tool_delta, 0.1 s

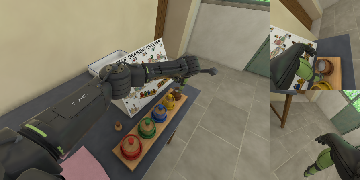R 580 385 -128, 0 100 0, 31 0 95, 96, tips 15 -12 123, 21 106 124, 4 106 125, -13 107 122, -28 104 102. L 241 467 502, 0 100 0, -14 0 -99, 64, tips 15 -7 125, 24 -86 126, 7 -86 125, -10 -41 66, -21 -40 59. Base. Head 18 45. Camera 575, 0 71 71, 100 0 0

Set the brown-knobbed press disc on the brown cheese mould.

R500500500 L500500470500500500501t500500500i500500499m500500500r500500499l500500500 B500500500 E500500
